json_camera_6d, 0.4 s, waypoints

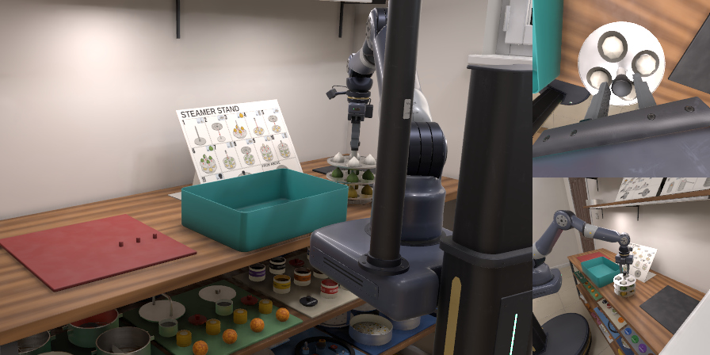R 263 -104 1844, -4 97 26, 20 -25 95, 37. Base. Camera 543, 3 -97 -26
{"arm": {"position": [0.263, -0.104, 1.844], "rotation": [-0.980, -0.085, 0.182, 0.198, -0.246, 0.949], "gripper": 0.037}, "base": [0.000, 0.000, 0.000]}

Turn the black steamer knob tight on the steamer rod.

{"arm": {"position": [0.263, -0.104, 1.844], "rotation": [-0.980, -0.085, 0.182, 0.198, -0.245, 0.949], "gripper": 0.000}, "base": [0.000, 0.000, 0.000]}
